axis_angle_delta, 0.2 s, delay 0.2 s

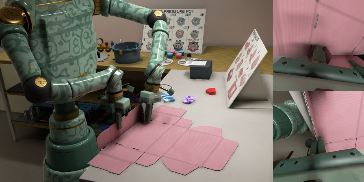R 379 -76 833, 0 0 -100, 100 2 0, 3. L 420 80 803, -5 -30 -95, 3 -95 30, 0. Base. Camera 1154 -1006 1480, -54 75 -38, 83 55 -8

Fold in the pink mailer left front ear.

right position: 0.0 0.0 -0.1; rotation: -0.24 0.38 0.89 0.4; gripper: 0.0
left position: -1.6 -1.9 0.0; rotation: -0.09 0.92 -0.37 2.1
base: 0.0 0.0 0.0
